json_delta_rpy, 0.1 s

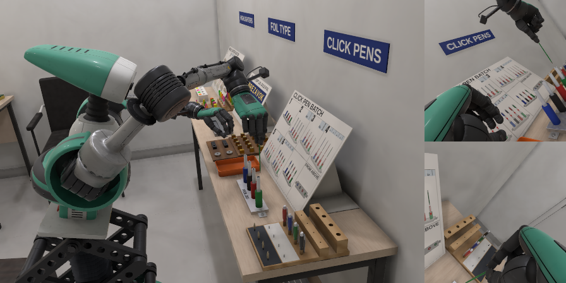R 544 -130 1039, 3 -9 -100, 25 -96 9, 0, tips 15 39 124, 17 54 126, 6 44 69, -10 40 62, -22 39 56. L 502 196 939, 44 -52 -74, -56 48 -67, 8, tips 15 -35 125, 21 -58 125, 4 -59 126, -12 -59 122, -28 -61 110. Base. Camera 301 -1034 1446, 11 91 -40, 98 -16 -8

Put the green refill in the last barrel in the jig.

{"right": {"position": {"x": -1.1, "y": 1.5, "z": -1.2}}}
